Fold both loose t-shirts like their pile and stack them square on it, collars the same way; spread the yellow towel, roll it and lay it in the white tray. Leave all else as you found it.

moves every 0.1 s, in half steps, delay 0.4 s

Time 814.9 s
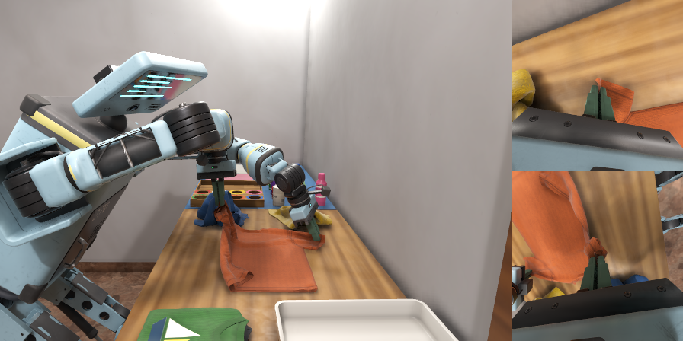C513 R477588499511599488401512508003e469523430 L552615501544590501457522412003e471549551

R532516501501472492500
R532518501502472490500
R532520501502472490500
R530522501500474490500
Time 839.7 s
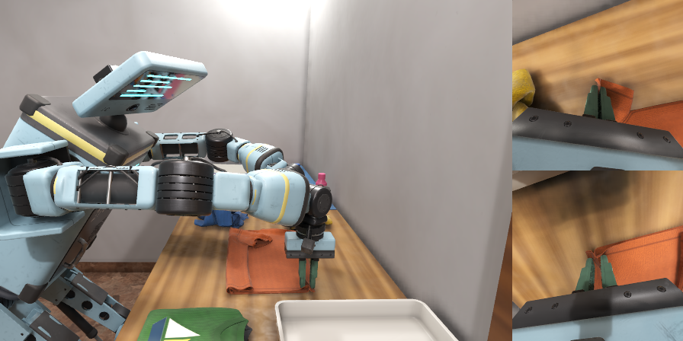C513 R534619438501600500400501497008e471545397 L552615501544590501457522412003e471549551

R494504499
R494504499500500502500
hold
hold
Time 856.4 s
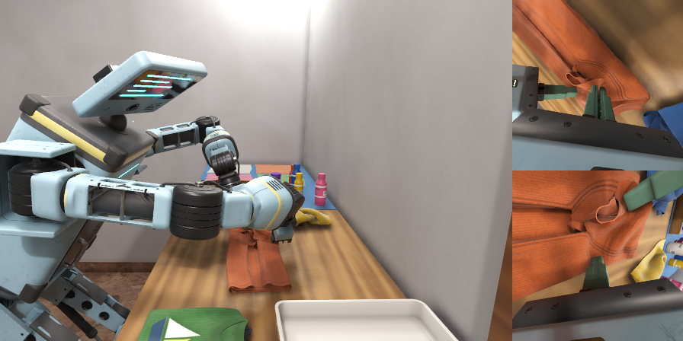C513 R518617498490581557480442579000e474559408 L495608505535588469459544579003e455540595

L488510498501498494500
L492506499501500496500
hold
hold
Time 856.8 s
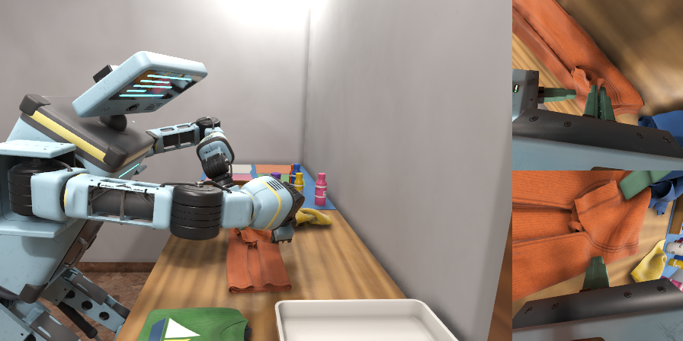C513 R518617498490581557480442579000e474559408 L491609504540587470459546579003e456541594

hold
L504502503
L505504505
L505506507
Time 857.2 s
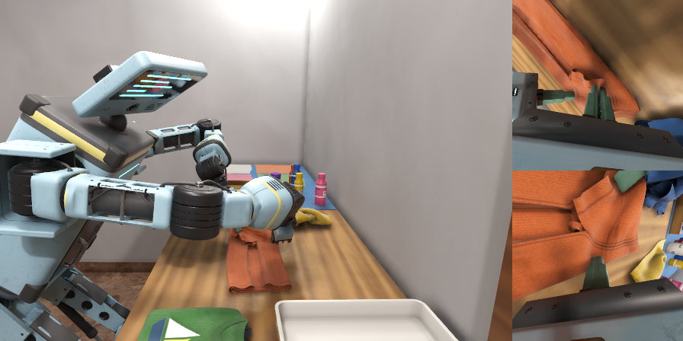C513 R518617498490581557480442579000e474559408 L490610503543585470460548578003e456543594

L503506505500500500510
L502504502500500500506
L502502500500500500504
hold
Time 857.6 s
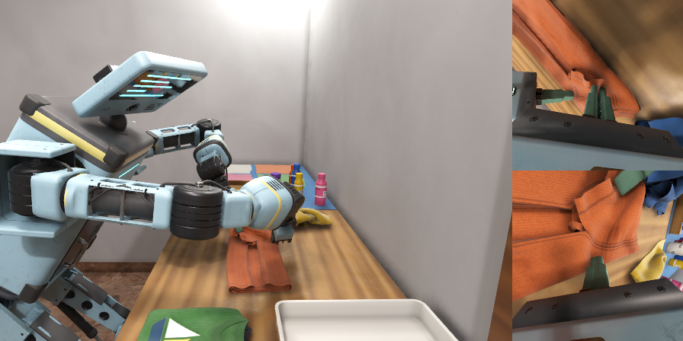C513 R518617498490581557480442579000e474559408 L490611504543585470460547578003e456543594

hold
L500500500
L500500500500500500507
hold
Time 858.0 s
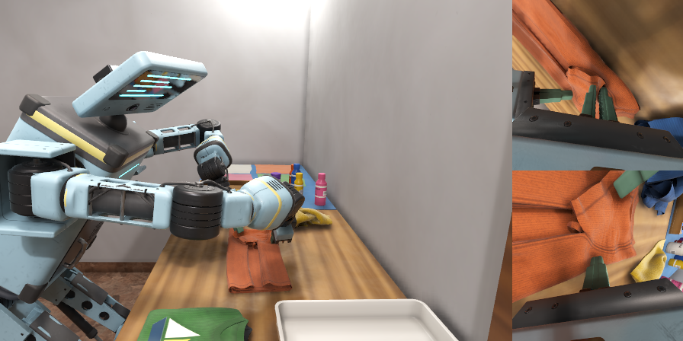C513 R518617498490581557480442579000e474559408 L491612504543585470460547578013e456543595

R500504498 L500498502
R501490492 L495486505
R502474484 L488474510
R503464480e498472484 L484466512
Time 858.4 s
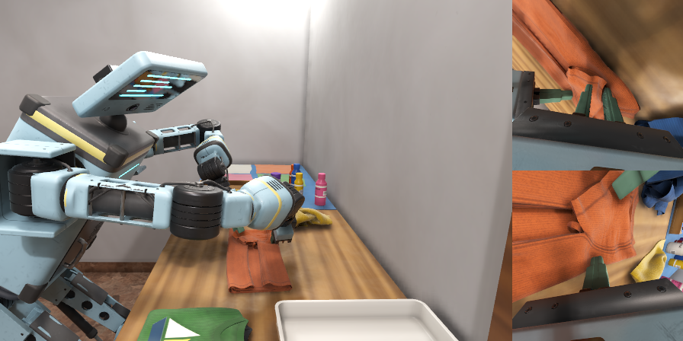C513 R518617498490581557480442579000e474559408 L491612504543585470460547578021e456543595

R501462480 L484466514
R503462480 L486468514
R501464478498498500510 L490468513500500502503
R491468464491490493506 L500468502507504507500
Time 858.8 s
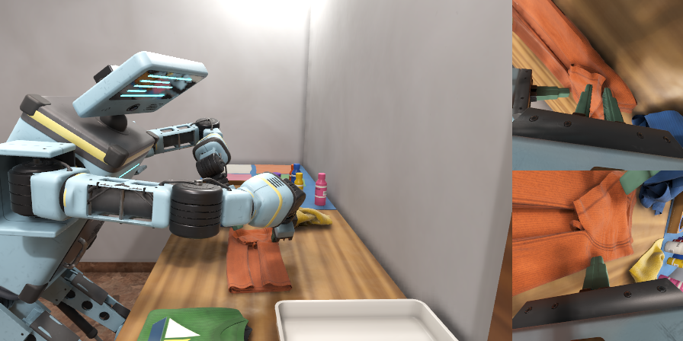C513 R518613496490581557480442579000e474558407 L489608506543585470460547578021e455542596

R479474450482480485500 L513468494514508512503
R476478444476474482500 L520468487516510513500e516458460
R476478444476474482507 L522470487516510515500
R476476444476474482500 L520470491518510515500
